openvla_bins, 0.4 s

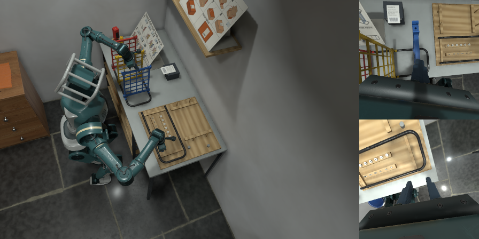R -117 181 1747, 3 45 89, 30 85 -43, 36. L -304 -366 1930, 32 42 85, 12 87 -47, 0. Base. Camera 1854, 14 -49 -86

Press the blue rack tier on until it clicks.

128 128 128 128 128 128 82 131 119 112 128 128 128 0 128 128 128
